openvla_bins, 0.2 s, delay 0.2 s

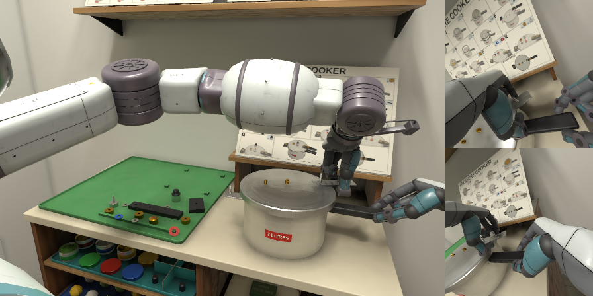R 353 143 671, -79 44 43, 33 -29 90, 11, tips 22 37 153, 23 80 154, 9 55 78. L 274 96 728, -2 94 33, -5 33 -94, 22, tips 24 -28 133, 25 -88 136, 8 -54 93. Base. Camera 455, 1 -95 -32

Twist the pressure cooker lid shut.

128 128 128 128 128 128 0 128 128 128 128 128 128 128 128 128 127 130 120 129 143 133 47 128 128 128 128 128 128 128 128 128 128 128 128
